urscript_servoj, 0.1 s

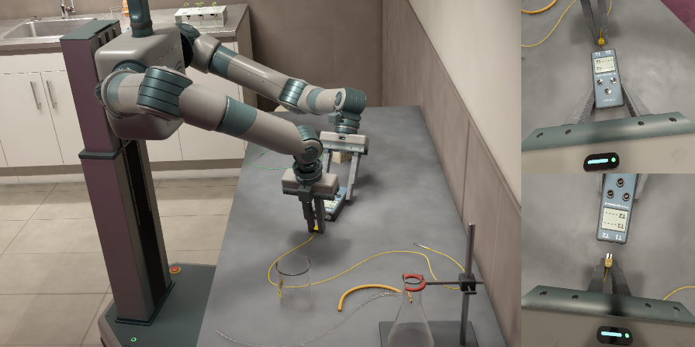R joints -61 131 35 98 -62 50 -52, 611 -362 14, 3 20 -98, 98 -18 0, 16. L joints 64 -2 -57 70 -105 82 -42, 639 -205 22, -11 -56 -82, -98 19 0, 64. Torso joints 666. Base. Camera 863 -1674 868, -25 85 -46, 97 24 -9
servoj([-1.0598, 2.2899, 0.6166, 1.7035, -1.0806, 0.8676, -0.9014]) # right
rq_move(224) # right
servoj([1.1173, -0.0284, -0.9941, 1.2145, -1.8303, 1.4383, -0.7244]) # left
rq_move(128) # left
set_torso([0.666])
set_base([0.000, 0.000, 0.0000])

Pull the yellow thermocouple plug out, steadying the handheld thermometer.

servoj([-1.0643, 2.2881, 0.6217, 1.7027, -1.0855, 0.8694, -0.8994]) # right
rq_move(240) # right
servoj([1.1143, -0.0283, -0.9945, 1.2114, -1.8308, 1.4361, -0.7270]) # left
rq_move(148) # left
set_base([0.000, 0.000, -0.0001])
